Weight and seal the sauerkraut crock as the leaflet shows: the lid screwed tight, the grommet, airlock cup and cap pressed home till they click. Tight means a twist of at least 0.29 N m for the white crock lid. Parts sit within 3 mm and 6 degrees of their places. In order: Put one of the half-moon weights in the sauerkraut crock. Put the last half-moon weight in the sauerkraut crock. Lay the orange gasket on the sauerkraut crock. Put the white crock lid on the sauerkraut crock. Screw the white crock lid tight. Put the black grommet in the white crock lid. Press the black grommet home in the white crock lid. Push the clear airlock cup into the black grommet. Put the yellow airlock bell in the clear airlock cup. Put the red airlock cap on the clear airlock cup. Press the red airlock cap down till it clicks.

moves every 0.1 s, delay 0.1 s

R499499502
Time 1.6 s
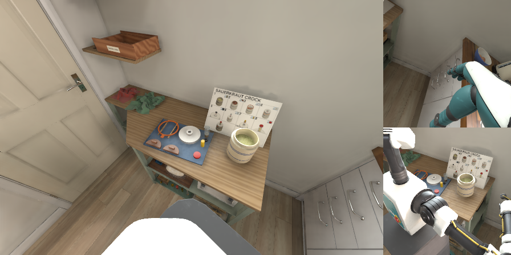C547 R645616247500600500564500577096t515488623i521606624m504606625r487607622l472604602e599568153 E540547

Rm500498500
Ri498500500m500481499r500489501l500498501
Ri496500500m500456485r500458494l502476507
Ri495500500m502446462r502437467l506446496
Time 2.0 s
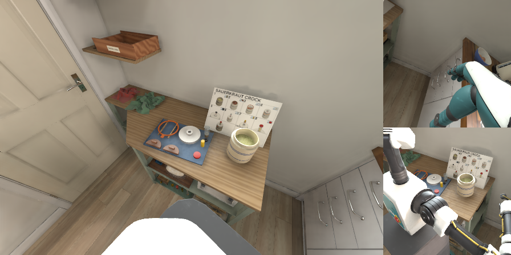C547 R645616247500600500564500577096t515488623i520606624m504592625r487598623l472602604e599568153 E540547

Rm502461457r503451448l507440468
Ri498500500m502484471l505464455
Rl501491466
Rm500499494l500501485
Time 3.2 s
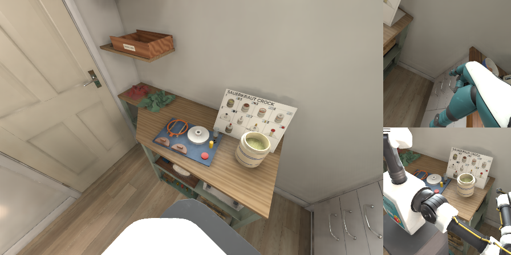C547 R645616248500600500564500577072t515488623i515606624m506543574r490540566l478539559e598568152 E540547

B494513564
B494514571
B493515578
B493515581
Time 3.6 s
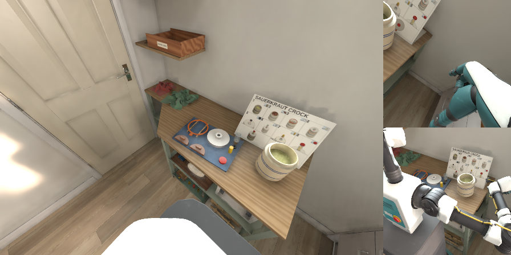C547 R645616247500600500564500577072t515488623i515606624m506543574r490540566l478539559e597568150 E540547

B492515583
B492516584
B492516585
B492516585
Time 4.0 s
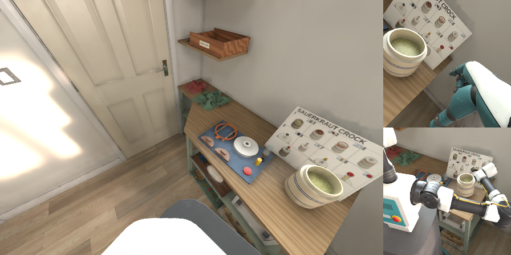C547 R645616247500600500564500577072t515488623i515606624m506543574r490540566l478539559e597568150 E540547

B492515583
B493515580
B494514575
B494513569
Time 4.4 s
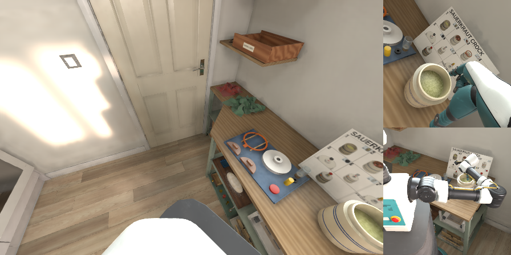C547 R645616247500600500564500577072t515488623i515606624m506543574r490540566l478539559e598568150 E540547

B494512562
B495511555
B496509546
B497507537
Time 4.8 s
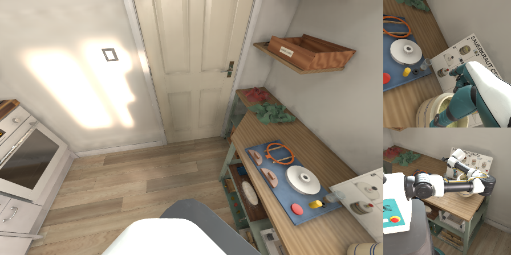C547 R645616247500600500564500577072t515488623i515606624m506543574r490540566l478539559e598568151 E540547

B498505527
B499503516
hold
hold
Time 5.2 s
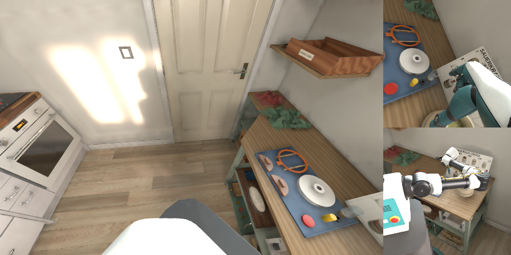C547 R645616247500600500564500577072t515488623i515606624m506543574r490540566l478539559e599568153 E540547

hold
hold
hold
hold
E492500
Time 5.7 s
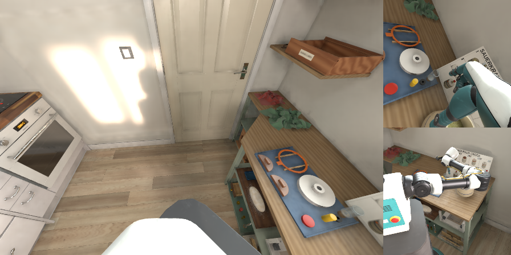C547 R645616247500600500564500577072t515488623i515606624m506543574r490540566l478539559e599568153 E540547

E470500
E439499
E405498
E375498
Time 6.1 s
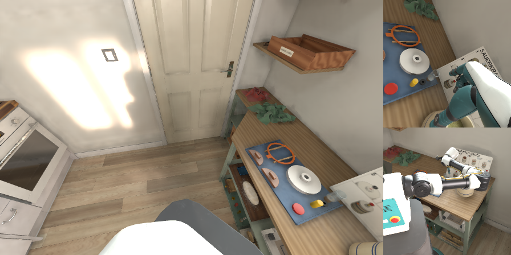C547 R641616268500600500553500585072t515488623i515606624m506543574r490540566l478539559e608568168 E532547

E354498
E343498
E346498
E359498
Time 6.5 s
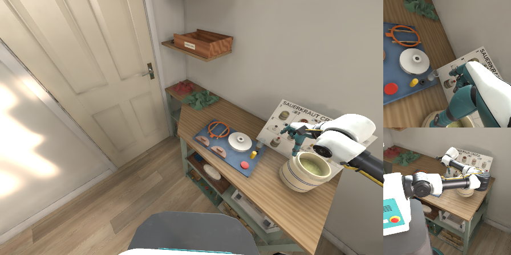C547 R593616341500600500496500600072t515488623i515606624m506543574r490540566l478539559e621568240 E498546

E384498
E418499
hold
hold
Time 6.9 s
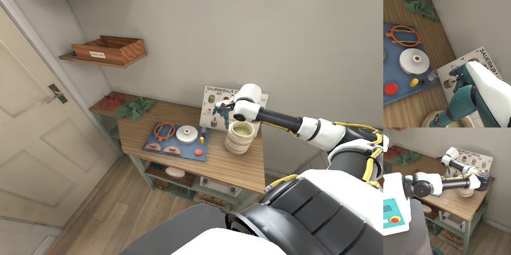C546 R529616372500600500451500587072t515488623i515606624m506543574r490540566l478539559e600568295 E471546

hold
hold
hold
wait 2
R493506497501496500500t500509502i500491502
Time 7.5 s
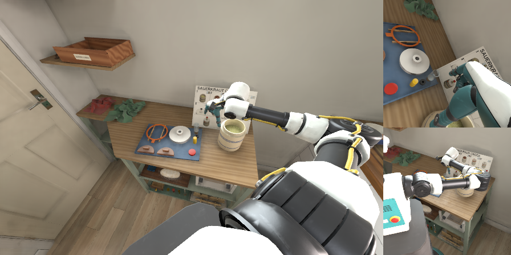C546 R523616373500600500447500585072t515488623i515606624m506543574r490540566l478539559e597568300 E468546

R486514494501493501500t500512502i500489502
R479519493501491502500t500513501i500486501
R475519494501490501500t500510500i500489500
R472519495500489500500t500509499i500490499
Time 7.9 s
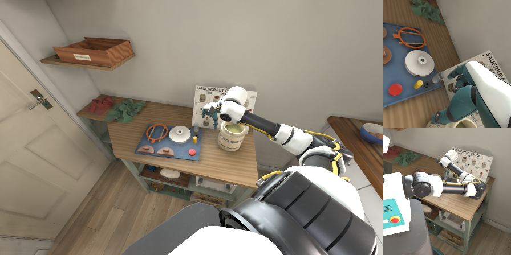C546 R518621372498600501441498581054t515500625i515593626m506543574r490540566l478539559e591588297 E468546

R468521496500489499500t500508500i500497500
R462522497500488499500t500504500i500497500
R456524498500487499500i500496500
R449524499500486499500i500498500
